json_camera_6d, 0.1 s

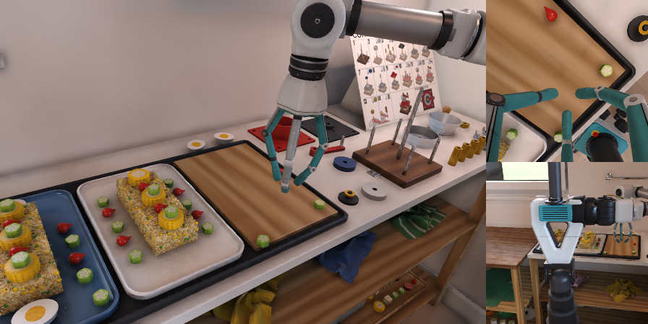R 83 35 691, -9 86 51, 71 41 -57, 29, tips 0 -21 200, 18 10 200, -18 11 199. Camera 458, 9 -86 -51
{"arm": {"position": [0.083, 0.035, 0.691], "rotation": [0.694, -0.311, 0.649, 0.714, 0.412, -0.566], "gripper": 0.029, "thumb": [0.000, -0.021, 0.200], "index": [0.018, 0.010, 0.200], "middle": [-0.018, 0.011, 0.199]}}

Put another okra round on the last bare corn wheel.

{"arm": {"position": [0.145, 0.049, 0.713], "rotation": [0.691, -0.314, 0.651, 0.717, 0.409, -0.564], "gripper": 0.029, "thumb": [0.000, -0.021, 0.200], "index": [0.018, 0.010, 0.200], "middle": [-0.018, 0.011, 0.200]}}
